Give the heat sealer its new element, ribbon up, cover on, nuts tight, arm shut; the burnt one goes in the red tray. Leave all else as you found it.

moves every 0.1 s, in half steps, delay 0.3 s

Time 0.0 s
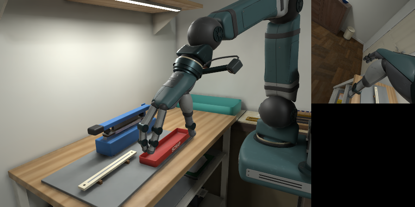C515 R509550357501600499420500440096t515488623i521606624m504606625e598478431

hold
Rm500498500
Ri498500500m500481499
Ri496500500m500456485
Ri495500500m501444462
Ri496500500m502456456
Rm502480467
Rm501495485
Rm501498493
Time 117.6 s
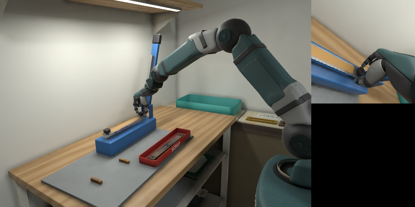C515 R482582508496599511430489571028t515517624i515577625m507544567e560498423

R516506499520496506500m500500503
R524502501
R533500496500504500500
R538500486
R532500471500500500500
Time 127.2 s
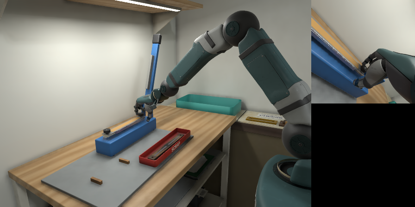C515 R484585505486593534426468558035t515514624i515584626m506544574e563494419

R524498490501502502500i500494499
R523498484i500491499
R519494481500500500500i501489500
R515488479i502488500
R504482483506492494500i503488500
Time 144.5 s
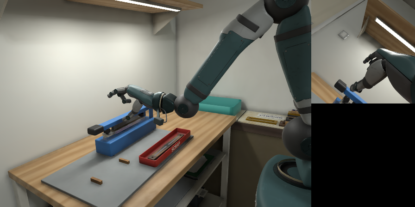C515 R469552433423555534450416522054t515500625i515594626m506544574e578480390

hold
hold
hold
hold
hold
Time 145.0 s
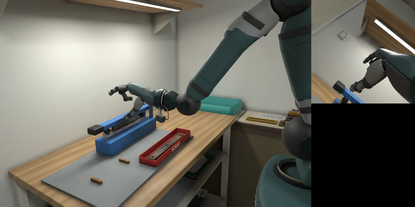C515 R469551433423555534450416522054t515500625i515594626m506544574e579480389

hold
hold
hold
hold
hold
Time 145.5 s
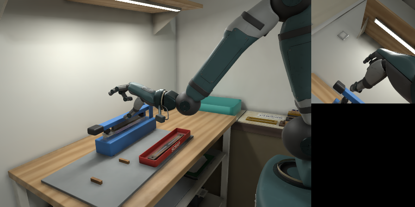C515 R469551433423555534450416522054t515500625i515594626m506544574e579480389

hold
hold
hold
hold
hold
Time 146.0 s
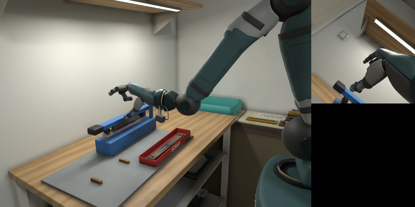C515 R469551433423555534450416522054t515500625i515594626m506544574e579480389

done
